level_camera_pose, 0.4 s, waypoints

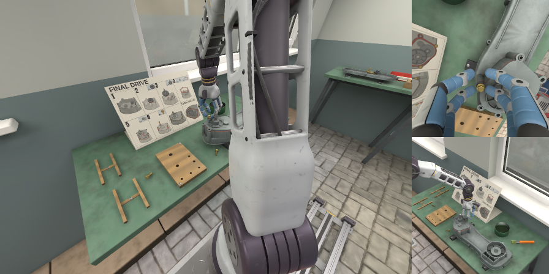R 24 362 618, 8 100 4, 89 -5 -46, 18, tips 18 -17 146, 18 17 147, -18 17 147, -18 -17 147. Base. Head -39 40. Camera 490, 0 64 77, 100 0 0
R506591405508600504589495454018t500500500i500500500m500500500r500500500 B500500500 E500500

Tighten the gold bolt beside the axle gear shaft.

R503591405501600505597498522019i500501500
